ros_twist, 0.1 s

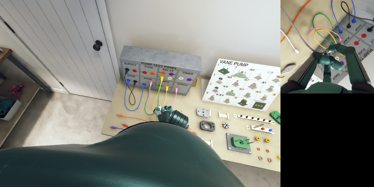R 406 2 1004, 66 38 -65, 57 32 76, 20, tips 0 29 106, 12 7 150, -10 6 149. Base. Head 18 61. Camera 92 21 1713, 47 15 -87, 32 -95 0

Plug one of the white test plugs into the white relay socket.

twist: {linear: {x: 0.197, y: -0.039, z: 0.041}, angular: {x: 0.03, y: -0.02, z: -0.60}}
gripper: {position: 0.005}
thumb: {thumb_x: 0.000, thumb_y: 0.000, thumb_z: 0.000}
index: {index_x: 0.000, index_y: 0.000, index_z: 0.000}
middle: {middle_x: 0.000, middle_y: 0.000, middle_z: 0.000}
cmd_vel: {linear: {x: 0.000, y: 0.000}, angular: {z: 0.00}}
head: {pan: 0.00, tilt: 0.00}
